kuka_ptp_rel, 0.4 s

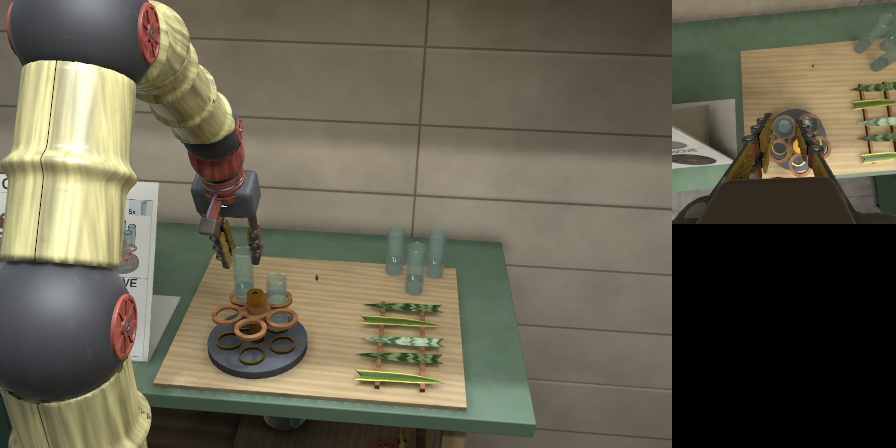R joints 22 -3 29 102 -3 29 6, 570 -223 1035, 34 -16 -93, -43 -90 0, 33. Torso joints 179. Camera -454 -66 1665, 83 -26 -49, -29 -96 1

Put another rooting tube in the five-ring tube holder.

PTP_REL {A1 -0.01, A2 1.74, A3 2.29, A4 0.62, A5 -0.47, A6 -4.66, A7 0.53}
GRIP(0.3)
